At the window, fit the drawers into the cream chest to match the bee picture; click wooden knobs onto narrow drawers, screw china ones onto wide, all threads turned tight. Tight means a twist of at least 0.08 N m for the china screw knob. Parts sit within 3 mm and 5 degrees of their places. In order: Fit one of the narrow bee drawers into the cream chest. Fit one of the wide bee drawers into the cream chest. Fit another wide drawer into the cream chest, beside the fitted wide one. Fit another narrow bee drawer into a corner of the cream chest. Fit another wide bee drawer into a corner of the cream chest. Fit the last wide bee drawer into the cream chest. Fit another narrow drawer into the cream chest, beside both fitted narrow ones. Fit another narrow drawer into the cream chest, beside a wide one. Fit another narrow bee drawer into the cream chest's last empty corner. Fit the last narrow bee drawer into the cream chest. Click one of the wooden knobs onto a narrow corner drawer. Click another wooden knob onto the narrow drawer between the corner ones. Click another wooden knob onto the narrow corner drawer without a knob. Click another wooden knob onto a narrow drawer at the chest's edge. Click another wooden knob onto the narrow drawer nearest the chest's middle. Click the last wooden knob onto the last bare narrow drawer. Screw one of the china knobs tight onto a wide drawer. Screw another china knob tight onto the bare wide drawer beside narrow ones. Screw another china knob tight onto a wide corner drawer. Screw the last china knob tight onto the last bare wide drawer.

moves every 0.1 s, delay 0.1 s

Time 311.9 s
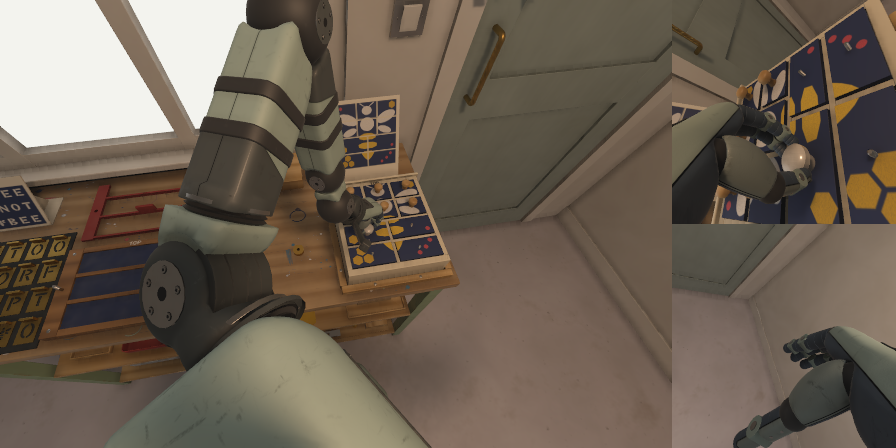C558 R625589234500600500573500569081t513490603i518589604m503590605r489590602e555507230 L517652342501600498420500440021t513477604i520443605m505443605r492465548e481537339 E547558

L500501500500554500500t501483495m500508497r500499499
L500501500500554500500
L499501499500554500500
L499501499499553500500
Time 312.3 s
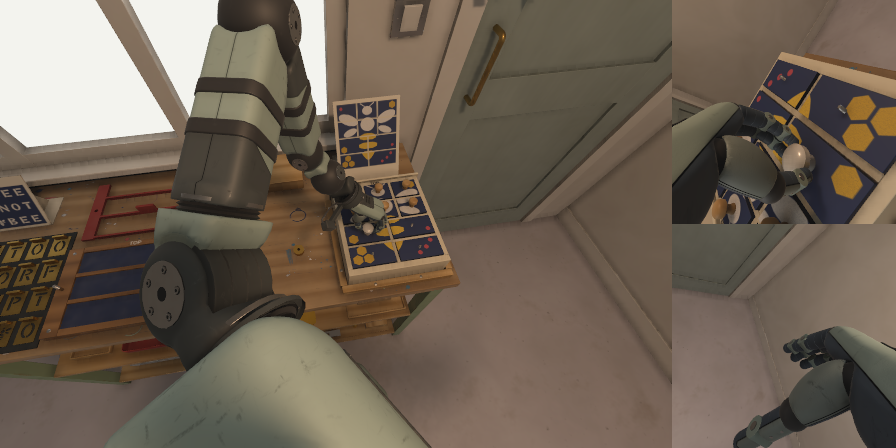C558 R625588234500600500573500569081t513490603i518589604m503590605r489590602e556507230 L517652343501600501401501512021t513477604i520443605m506443605r492464547e475539342 E547558

L500501499499553501500
L500501499499553501500
L499501498500553501500
L499501498500553500500
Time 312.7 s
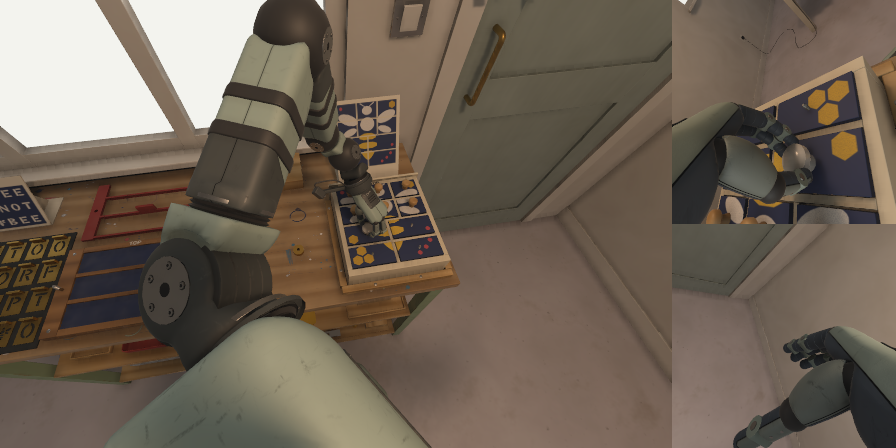C558 R625589234500600500573500569081t513490603i518589604m503590605r489590602e555507230 L517652343502600500443501582021t513477604i520443605m506443605r492464547e489545340 E547558

L500500498500553501500
L500500499500554501500
L500501499500554501500
L500500498500553501500
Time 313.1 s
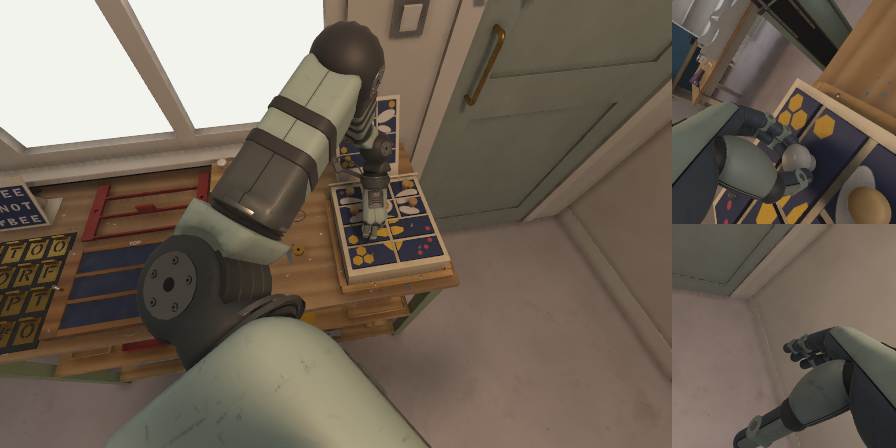C558 R625589233500600500573500569081t513490603i518589604m503590605r489590602e555507230 L516652342502600500505500600021t513477604i520443605m506443605r492464547e501548335 E547558

L500500498500553501500
L500500499501553501500
L500500499501541501500
L500500499501520501500
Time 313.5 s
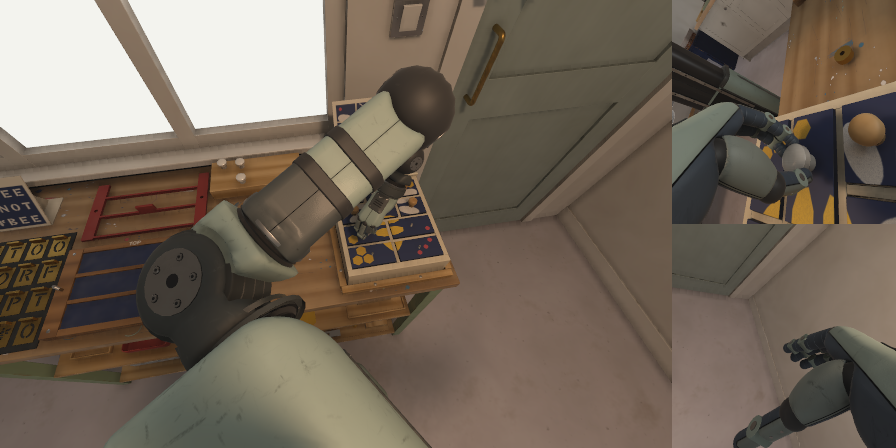C558 R625589233500600500573500569081t513490603i518589604m503590605r489590602e555507230 L516652342502600499572499570021t513477604i520443605m506443605r492464547e520553318 E547558

L499500499
hold
Lt501484495
Lt500492498i499504499m500504499
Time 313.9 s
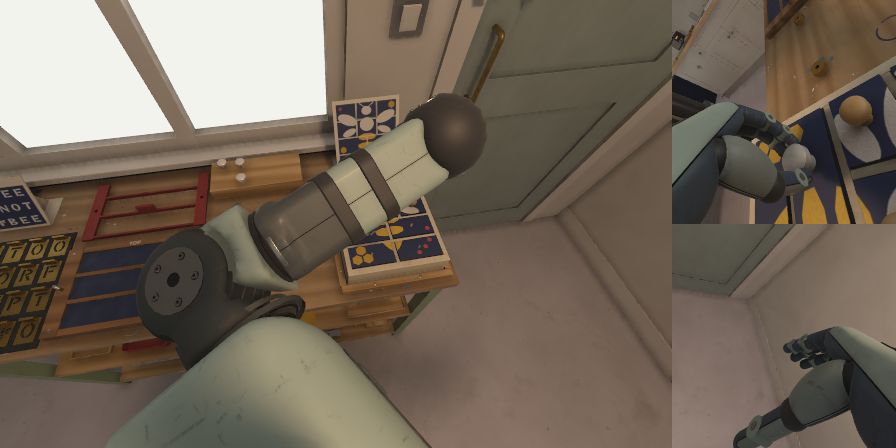C558 R625588233500600500573500569081t513490603i518589604m503590605r489590602e555507230 L516652342501600500583499556021t513477604i520443605m506443605r492464547e524554312 E547558

Lt501500500i500499500m500501500
Lt500501500m500499500
Li500499500
L499500500500487500500t500501500i500499500m500499500
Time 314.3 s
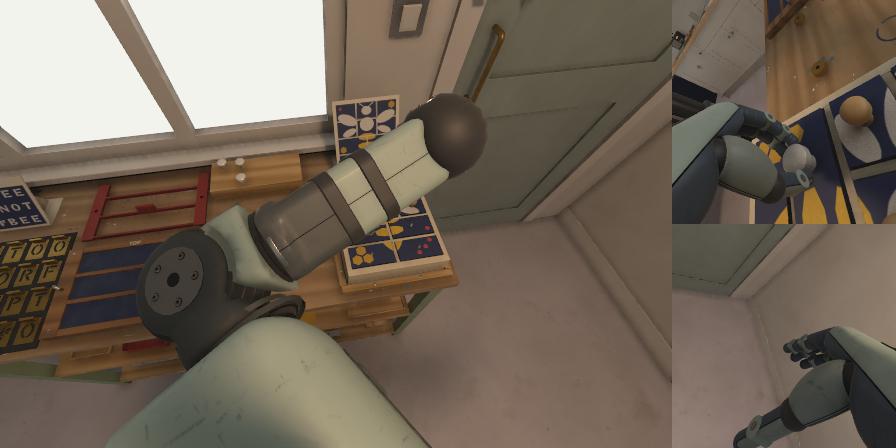C558 R625589234500600500573500569081t513490603i518589604m503590605r489590602e555507230 L516652342501600500583499556024t514479604i521442605m506442605r492464547e524554312 E547558

L498500500499466500500i500498500m500498500
L498500500499450500500t500506500i500495500m500495500r500500501
L497500501500445500500t499508500i500493500m500494500r500501504
L497499500500446500500t499506500i499495500m500495500r500503505
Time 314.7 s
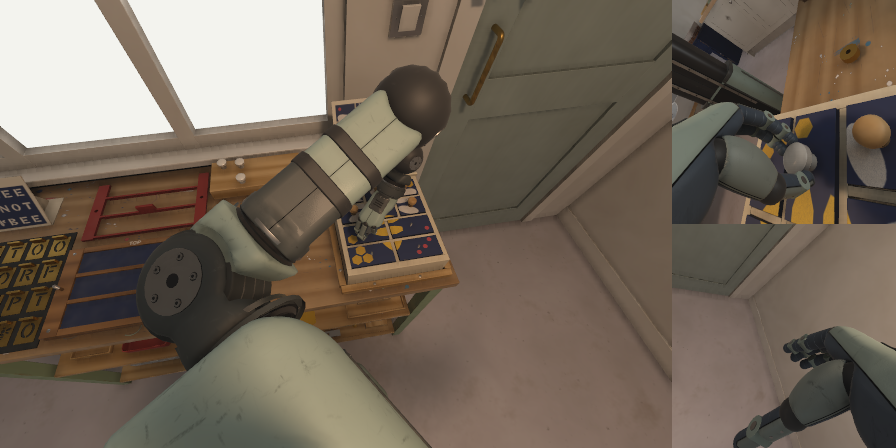C558 R625589234500600500573500569081t513490603i518589604m503590605r489590602e554507230 L516652342501600499554500584029t514481604i521439605m506440605r492464547e514552326 E547558

L498499499500446500500r500502506
L499499498499446500500
L500499499500446500500r500500503e455488518
L500499499500446500500r500500502
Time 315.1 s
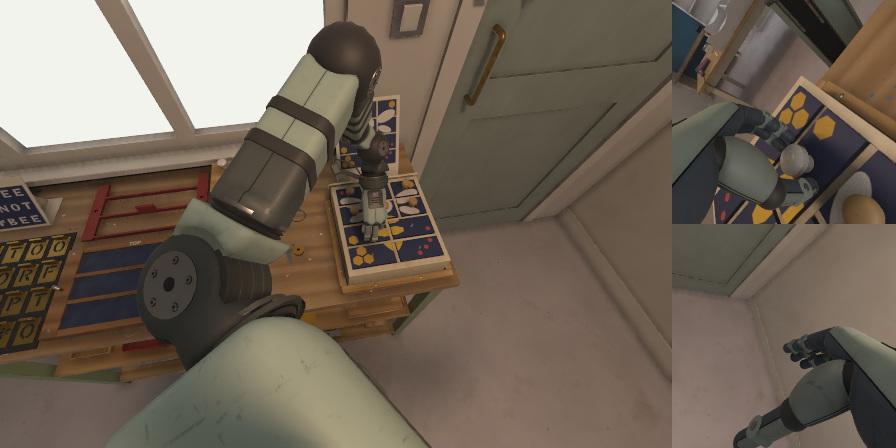C558 R625588233500600500573500569081t513490603i518589604m503590605r489590602e555507230 L516652342501600499479501598039t513487604i520435605m506435605r492466553e495547338 E547558

L499498499500447500500
L498498499500446500500
L499499499500446500500
L499499499500446500500
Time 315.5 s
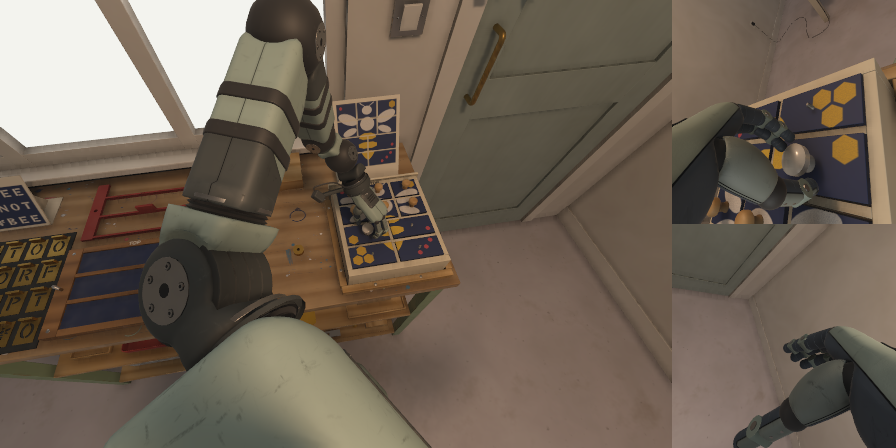C558 R625588233500600500573500569081t513490603i518589604m503590605r489590602e555507230 L516652342501600499416501555040t513487604i520435605m506435605r492466555e479541341 E547558

L500499499501446500500
L500499499501447500500
L500499500501447500500
L500499500501452500500e521495494
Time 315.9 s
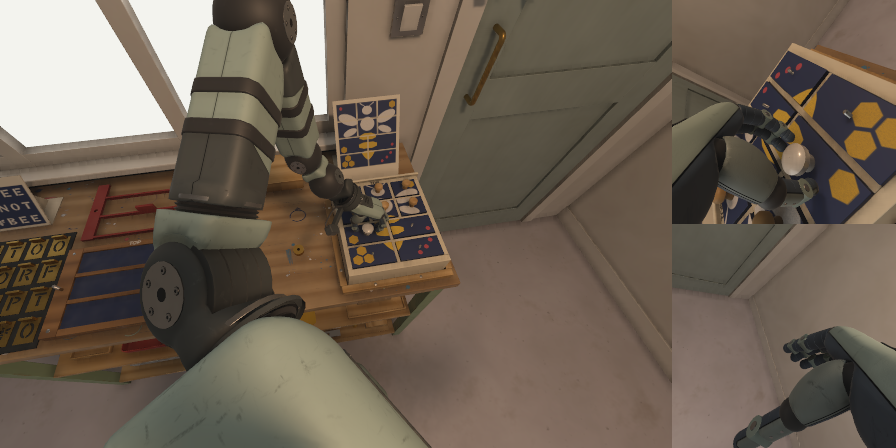C558 R625588234500600500573500569081t513490603i518589604m503590605r489590602e555507230 L517652342501600499404501472040t513487604i520435605m506435605r492466555e475538341 E547558

L500498499501462500500
L500498499500469500500
L500499499500472500500
L501499499500472500500
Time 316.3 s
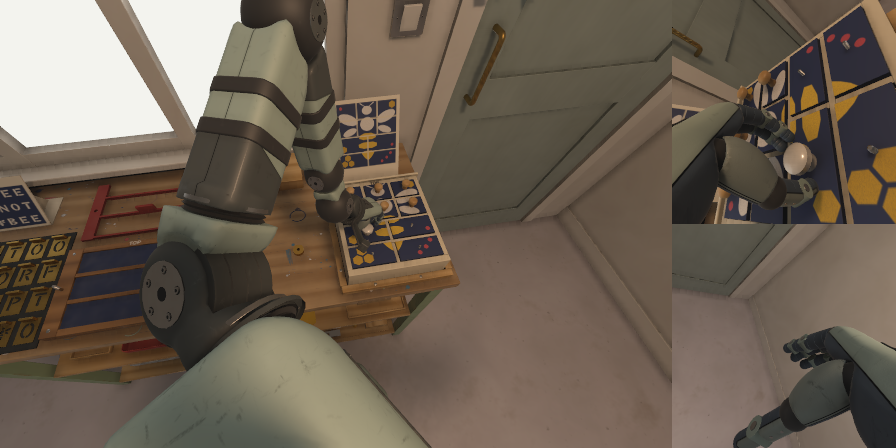C558 R625588234500600500573500569081t513490603i518589604m503590605r489590602e555507230 L516652342501600499428500430040t513487604i520435605m506435605r492466555e484536338 E547558

L501499499500471500500
L500499500500471500500
L500498500501470500500
L499499500500464500500
